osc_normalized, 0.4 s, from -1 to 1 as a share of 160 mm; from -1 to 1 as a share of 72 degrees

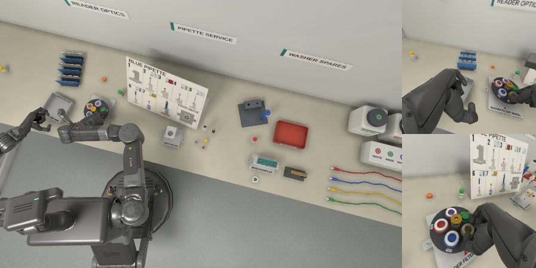R 497 64 63, 37 16 -91, 42 -91 1, 13, tips 17 26 106, 17 65 108, 6 43 74, -10 40 66, -22 39 59. L 460 259 140, 15 -64 -75, -97 -25 2, 28, tips 16 -17 107, 16 -77 108, 6 -43 74, -10 -40 66, -21 -39 60. Base. Camera 150 -481 1357, 18 -1 -98, -2 -100 0

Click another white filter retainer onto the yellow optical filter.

[-0.001, 0.002, -0.039, 0.000, 0.000, 0.000, 1.00, 0.002, 0.040, -0.014, 0.006, -0.030, -0.015, 0.002, 0.002, 0.001, 0.000, 0.006, -0.006, 0.000, 0.000, 0.000, 0.000, 0.000, 0.000, 0.000, 0.000, 0.000, 0.40, 0.000, 0.000, 0.000, 0.000, 0.000, 0.000, 0.000, 0.000, 0.000, 0.000, 0.000, 0.000, 0.000, 0.000, 0.000, 0.000, 0.000, 0.000]
